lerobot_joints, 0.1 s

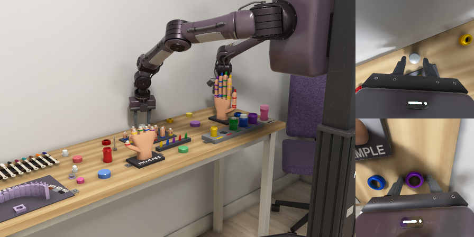R joints 80 11 -124 41 -57 19 41, 612 -189 774, 0 0 -100, 100 -4 0, 64. L joints 81 26 -122 44 -43 17 95, 671 278 799, 23 -11 -97, -45 -89 0, 46. Torso joints 760. Base. Camera -686 1259 1364, 71 -63 -31, -66 -75 -1
{"right_j1.pos": 79.7, "right_j2.pos": 11.3, "right_j3.pos": -123.9, "right_j4.pos": 41.0, "right_j5.pos": -56.8, "right_j6.pos": 18.7, "right_j7.pos": 40.7, "right_grip.pos": 58, "left_j1.pos": 81.4, "left_j2.pos": 25.5, "left_j3.pos": -121.5, "left_j4.pos": 44.5, "left_j5.pos": -42.6, "left_j6.pos": 17.4, "left_j7.pos": 94.7, "left_grip.pos": 41, "t1.pos": 760.0, "forward.pos": 0.0, "left.pos": 0.0, "turn_left.pos": 0.0}

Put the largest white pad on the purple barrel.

{"right_j1.pos": 79.7, "right_j2.pos": 11.3, "right_j3.pos": -123.8, "right_j4.pos": 41.1, "right_j5.pos": -56.8, "right_j6.pos": 18.6, "right_j7.pos": 40.7, "right_grip.pos": 58, "left_j1.pos": 79.5, "left_j2.pos": 23.6, "left_j3.pos": -121.7, "left_j4.pos": 40.9, "left_j5.pos": -41.7, "left_j6.pos": 18.4, "left_j7.pos": 94.2, "left_grip.pos": 41, "t1.pos": 760.1, "forward.pos": 0.2, "left.pos": 0.2, "turn_left.pos": 0.0}
